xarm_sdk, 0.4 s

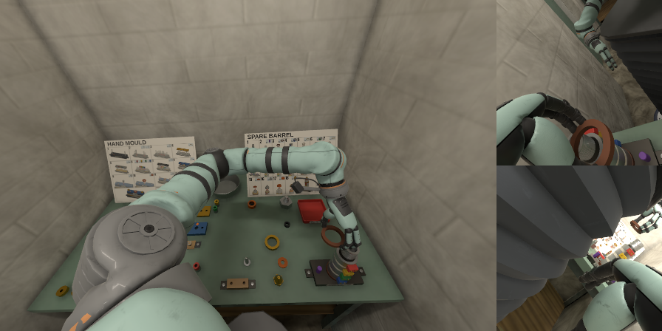R 155 -175 13, 24 27 -93, 51 78 36, 81, tips 13 -10 103, 18 89 104, 3 90 105. L 397 82 209, -1 1 -100, 28 96 1, 51, tips 13 -7 105, 21 -70 105, 5 -70 105. Base. Head 45 36. Camera 91 62 637, 53 57 -63, 70 -71 -5
right.set_servo_cartesian([154.8, -175.1, 12.6, 158.9, 2.9, 145.8])
right.set_gripper_position(850)
right.move_thumb(12.7, -10.4, 103.3)
right.move_index(17.8, 89.0, 104.3)
right.move_middle(3.4, 89.6, 105.3)
left.set_servo_cartesian([397.5, 81.7, 208.8, 179.7, -0.5, 163.5])
left.set_gripper_position(533)
left.move_thumb(13.0, -7.1, 104.7)
left.move_index(20.5, -70.3, 105.3)
left.move_middle(5.0, -70.2, 104.8)
base.move(0.0, 0.0, 0.0)
head.move(44.9, 36.0)

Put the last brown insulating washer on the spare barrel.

right.set_servo_cartesian([155.0, -175.6, 12.4, 158.8, 2.8, 145.8])
right.move_thumb(12.6, -10.3, 103.3)
left.set_servo_cartesian([418.9, 33.5, 197.9, 179.9, -0.3, 165.2])
left.set_gripper_position(379)
left.move_thumb(13.9, -24.7, 102.8)
left.move_index(19.7, -62.0, 104.6)
left.move_middle(5.0, -61.2, 103.1)
head.move(44.8, 36.0)
